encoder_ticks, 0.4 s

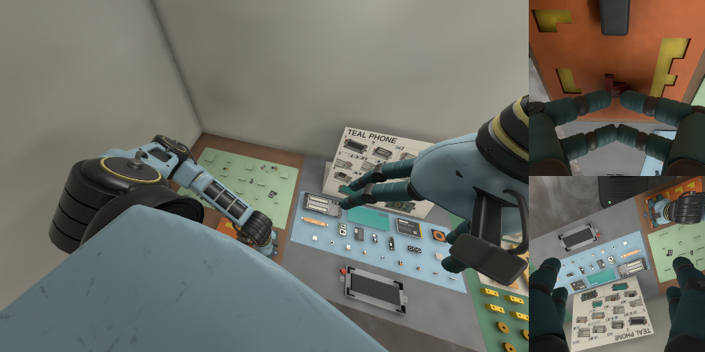R joints 120 31 -79 121 127 -98 5, 280 -55 488, 0 0 -100, 0 100 0, 112, tips 19 -66 131, 19 66 131, -19 66 131, -19 -66 131. L joints 36 50 -100 124 -152 63 108, 218 107 23, 3 -17 -98, 94 34 -3, 6, tips 19 10 110, 19 -12 110, -19 -6 107, -19 6 107. Torso joints 883. Base. Camera 109 42 717, 43 33 -84, 60 -80 0
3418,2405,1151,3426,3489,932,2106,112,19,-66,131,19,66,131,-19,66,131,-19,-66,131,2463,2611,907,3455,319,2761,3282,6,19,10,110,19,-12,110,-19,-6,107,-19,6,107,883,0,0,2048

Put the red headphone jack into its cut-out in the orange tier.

3418,2405,1151,3426,3489,931,2106,112,19,-66,131,19,66,131,-19,66,131,-19,-66,131,2458,2605,907,3441,318,2754,3280,5,19,11,110,19,-13,110,-19,-7,107,-19,7,107,883,0,0,2048
